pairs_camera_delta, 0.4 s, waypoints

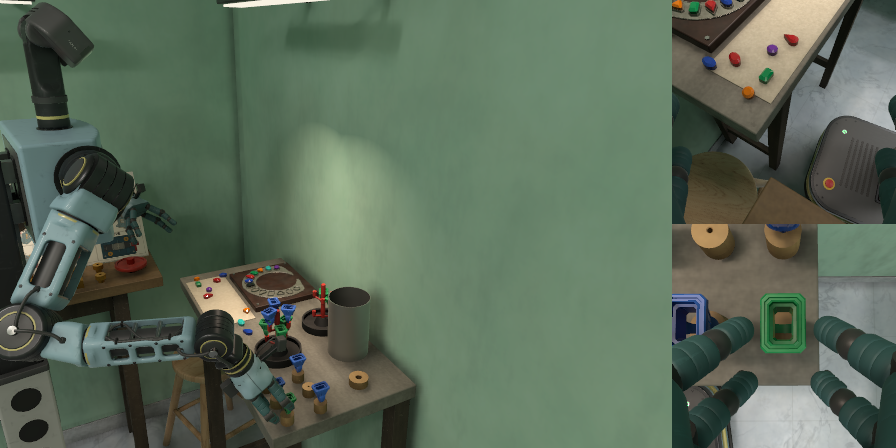R -117 354 994, 42 73 54, 49 32 -81, 32, tips 19 -24 131, 19 24 131, -19 24 131, -19 -24 131. L -561 22 1554, 66 72 -19, -51 25 -82, 112, tips 19 66 131, 19 -66 131, -19 -66 131, -19 66 131. Base. Camera 741, 2 -93 -36

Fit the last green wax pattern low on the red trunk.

R: position x=+0 y=+2 z=+1 grip=-9 thumb thumb_x=+0 thumb_y=+5 thumb_z=+0 index index_x=+0 index_y=-5 index_z=+0 middle middle_x=+0 middle_y=-5 middle_z=+0 ring ring_x=+0 ring_y=+5 ring_z=+0 | L: position x=+0 y=+0 z=+0 | base forward=+0 left=+0 turn_left=+0.0
